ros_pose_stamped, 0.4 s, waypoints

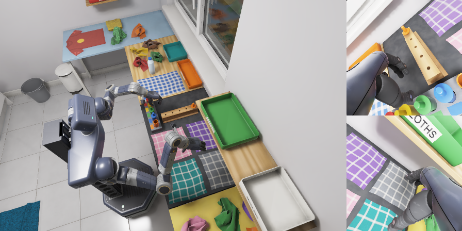R 557 -193 273, 0 0 -100, 100 0 0, 96, tips 15 -12 123, 21 106 124, 4 106 125, -13 107 122, -28 104 102. L 438 285 164, 1 0 -100, -100 0 -1, 36, tips 15 -21 124, 24 -72 125, 6 -72 125, -10 -40 66, -21 -39 60. Base. Camera 361 -652 1338, 12 56 -82, 95 -29 -6
right_pose: {position: {x: 0.5574, y: -0.1927, z: 0.2731}, orientation: {x: -0.707, y: -0.707, z: 0.001, w: 0.000}}
right_gripper: {position: 0.0960}
right_thumb: {thumb_x: 0.0149, thumb_y: -0.0119, thumb_z: 0.1231}
right_index: {index_x: 0.0211, index_y: 0.1056, index_z: 0.1242}
right_middle: {middle_x: 0.0039, middle_y: 0.1062, middle_z: 0.1253}
right_ring: {ring_x: -0.0125, ring_y: 0.1067, ring_z: 0.1216}
right_little: {little_x: -0.0282, little_y: 0.1043, little_z: 0.1022}
left_pose: {position: {x: 0.4378, y: 0.2853, z: 0.1637}, orientation: {x: -0.708, y: 0.706, z: -0.004, w: 0.005}}
left_gripper: {position: 0.0359}
left_thumb: {thumb_x: 0.0151, thumb_y: -0.0213, thumb_z: 0.1242}
left_index: {index_x: 0.0236, index_y: -0.0723, index_z: 0.1255}
left_middle: {middle_x: 0.0064, middle_y: -0.0722, middle_z: 0.1251}
left_ring: {ring_x: -0.0095, ring_y: -0.0398, ring_z: 0.0659}
left_little: {little_x: -0.0213, little_y: -0.0390, little_z: 0.0597}
base: {forward: 0.0000, left: 0.0000, turn_left: 0.000}

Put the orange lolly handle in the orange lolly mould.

right_pose: {position: {x: 0.5581, y: -0.1929, z: 0.2727}, orientation: {x: -0.707, y: -0.707, z: 0.000, w: 0.001}}
left_pose: {position: {x: 0.5996, y: 0.2585, z: 0.1563}, orientation: {x: -0.708, y: 0.706, z: -0.001, w: 0.002}}
left_gripper: {position: 0.0357}
left_thumb: {thumb_x: 0.0150, thumb_y: -0.0216, thumb_z: 0.1242}
left_middle: {middle_x: 0.0065, middle_y: -0.0727, middle_z: 0.1252}
left_ring: {ring_x: -0.0095, ring_y: -0.0401, ring_z: 0.0655}
left_little: {little_x: -0.0211, little_y: -0.0390, little_z: 0.0597}
base: {forward: 0.0001, left: -0.0001, turn_left: 0.000}
